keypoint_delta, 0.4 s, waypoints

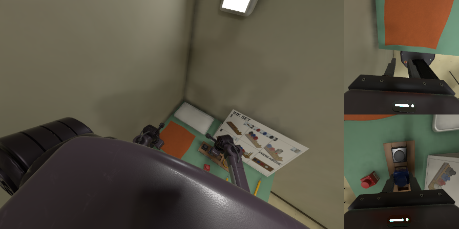R 286 817 199, 0 100 0, 60 0 80, 37. L -103 740 218, 0 100 0, 81 0 -59, 32. Base. Camera 881, 0 85 52, 100 0 0

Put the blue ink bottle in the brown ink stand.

R501508500506501511492501491 L500500500500500500500500500 B500500500
